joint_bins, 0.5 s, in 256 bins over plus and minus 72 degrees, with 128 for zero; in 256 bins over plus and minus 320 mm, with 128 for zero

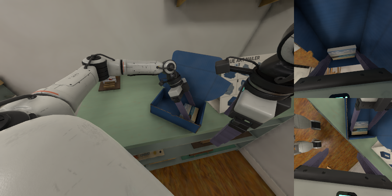R joints 101 18 -80 101 -85 100 -3, 427 -31 176, 14 -1 -99, 99 -7 14, 120. L joints 84 42 -89 85 -67 59 132, 543 89 56, 7 -61 -79, 99 13 -1, 101. Torso joints 305. Base. Head 39 42. Camera 135 53 460, 57 46 -68, 63 -78 0

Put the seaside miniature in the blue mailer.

128 128 128 128 128 128 128 238 122 127 126 126 126 123 125 229 128 128 128 128 128 128
